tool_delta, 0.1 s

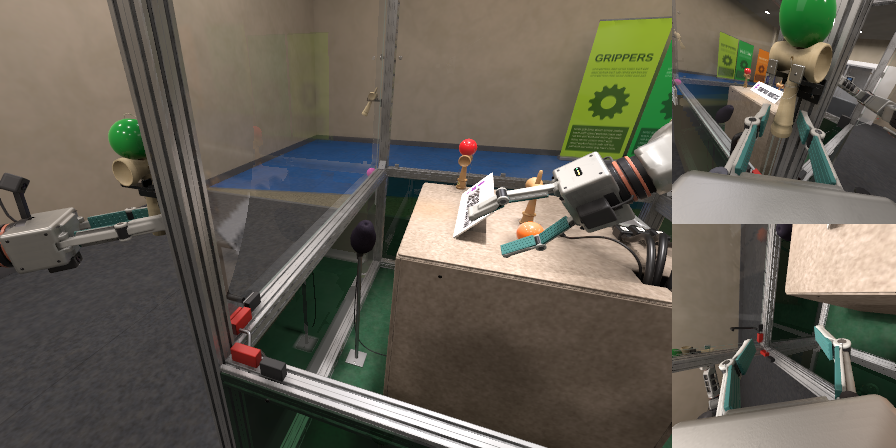R 279 253 507, -67 62 41, 71 70 9, 100. L -293 214 479, 93 -6 37, 37 -6 -93, 48. Camera 1314, 0 43 90, 100 0 0

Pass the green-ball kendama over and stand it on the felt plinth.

R484482545515501482500 L500500501501500500472
